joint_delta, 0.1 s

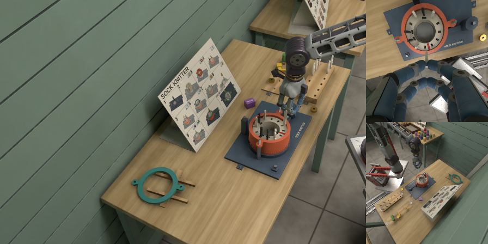R joints 14 -4 120 0 64 127, 668 -91 257, 0 -1 -100, -77 -63 0, 0, tips 19 -8 145, 18 7 145, -18 5 145, -18 -5 145. Torso joints 312. Camera 1029 940 1335, 2 -69 -72, -99 8 -10

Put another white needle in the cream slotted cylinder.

R494505494506503506501t500522487i500468480m500470480r500529480
